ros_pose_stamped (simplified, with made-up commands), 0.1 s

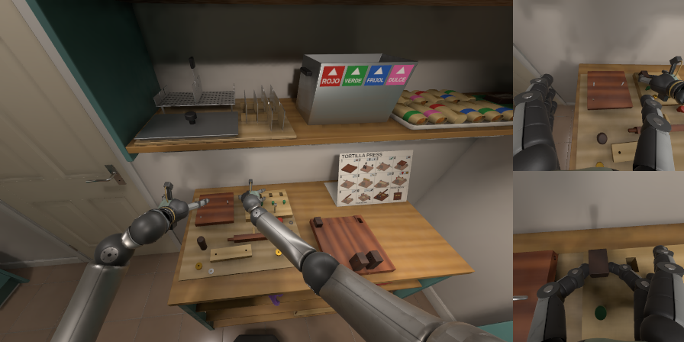R 763 39 72, 76 9 -65, 11 -99 0, 22, tips 0 -20 144, 23 85 142, 0 20 146, -23 83 143. L 558 270 275, 82 1 -58, 1 -100 0, 126, tips 0 76 145, 23 -74 147, 0 -74 147, -23 -74 147. Base. Head 0 41. Camera 139 2 797, 75 0 -66, 0 -100 0
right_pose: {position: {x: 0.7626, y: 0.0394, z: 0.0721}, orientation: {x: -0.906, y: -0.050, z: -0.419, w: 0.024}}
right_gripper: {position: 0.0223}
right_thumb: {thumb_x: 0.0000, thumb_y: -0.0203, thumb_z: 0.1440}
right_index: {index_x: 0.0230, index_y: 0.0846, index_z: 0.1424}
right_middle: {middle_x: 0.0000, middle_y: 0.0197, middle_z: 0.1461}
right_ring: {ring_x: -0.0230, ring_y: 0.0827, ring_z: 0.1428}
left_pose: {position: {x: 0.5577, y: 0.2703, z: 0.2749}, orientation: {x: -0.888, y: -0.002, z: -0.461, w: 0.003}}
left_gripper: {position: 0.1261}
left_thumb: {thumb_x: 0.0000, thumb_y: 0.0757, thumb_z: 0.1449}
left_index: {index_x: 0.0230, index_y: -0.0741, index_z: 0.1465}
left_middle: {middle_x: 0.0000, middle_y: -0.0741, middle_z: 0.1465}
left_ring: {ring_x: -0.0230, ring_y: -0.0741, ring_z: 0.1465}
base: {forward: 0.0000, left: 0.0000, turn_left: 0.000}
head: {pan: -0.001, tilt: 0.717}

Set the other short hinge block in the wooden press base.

right_pose: {position: {x: 0.7622, y: 0.0390, z: 0.0719}, orientation: {x: -0.906, y: -0.050, z: -0.419, w: 0.024}}
right_gripper: {position: 0.0078}
right_thumb: {thumb_x: 0.0000, thumb_y: 0.0097, thumb_z: 0.1289}
right_index: {index_x: 0.0230, index_y: 0.0833, index_z: 0.1431}
right_middle: {middle_x: 0.0000, middle_y: -0.0262, middle_z: 0.1164}
right_ring: {ring_x: -0.0230, ring_y: 0.0784, ring_z: 0.1451}
left_pose: {position: {x: 0.5577, y: 0.2704, z: 0.2749}, orientation: {x: -0.887, y: -0.002, z: -0.461, w: 0.003}}
base: {forward: 0.0001, left: 0.0001, turn_left: 0.000}
